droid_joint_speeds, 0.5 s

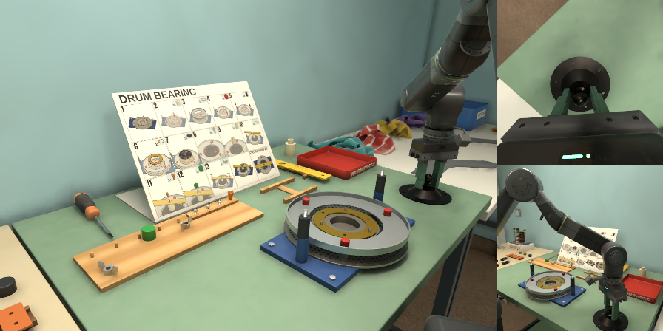R joints 82 55 64 0 61 -22, 84 -618 883, 0 1 -100, 86 50 0, 38. Torso joints 464. Base. Camera 320 348 1239, 24 -91 -34, -96 -27 2

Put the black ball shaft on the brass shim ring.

[0.00, -0.03, 0.00, 0.00, 0.03, 0.00, 1.00, 0.000, 0.000, 0.000, 0.000]
